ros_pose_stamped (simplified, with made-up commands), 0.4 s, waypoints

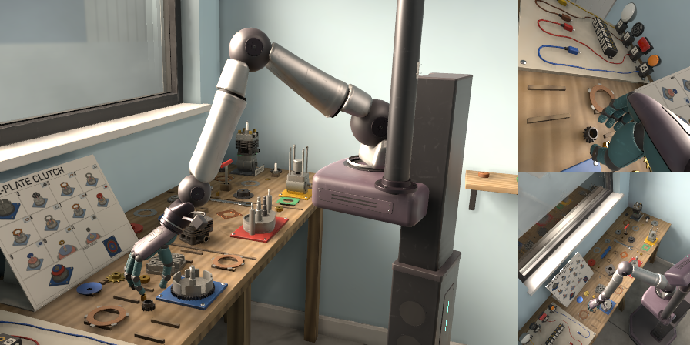R 389 448 58, 1 0 -100, 45 89 0, 36, tips 15 22 124, 21 72 125, 4 72 125, -13 73 121, -27 75 110. Base. Camera -424 1196 618, 55 -79 -26, -82 -57 1
pose: {position: {x: 0.3893, y: 0.4483, z: 0.0576}, orientation: {x: 0.233, y: 0.972, z: 0.002, w: 0.003}}
gripper: {position: 0.0356}
thumb: {thumb_x: 0.0149, thumb_y: 0.0216, thumb_z: 0.1241}
index: {index_x: 0.0214, index_y: 0.0720, index_z: 0.1252}
middle: {middle_x: 0.0036, middle_y: 0.0723, middle_z: 0.1253}
ring: {ring_x: -0.0126, ring_y: 0.0733, ring_z: 0.1212}
little: {little_x: -0.0274, little_y: 0.0753, little_z: 0.1096}
base: {forward: 0.0000, left: 0.0000, turn_left: 0.000}

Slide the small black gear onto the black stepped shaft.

pose: {position: {x: 0.3925, y: 0.4567, z: 0.0226}, orientation: {x: 0.228, y: 0.974, z: 0.003, w: 0.000}}
gripper: {position: 0.0355}
thumb: {thumb_x: 0.0150, thumb_y: 0.0216, thumb_z: 0.1241}
index: {index_x: 0.0214, index_y: 0.0715, index_z: 0.1252}
ring: {ring_x: -0.0126, ring_y: 0.0728, ring_z: 0.1212}
little: {little_x: -0.0275, little_y: 0.0749, little_z: 0.1097}
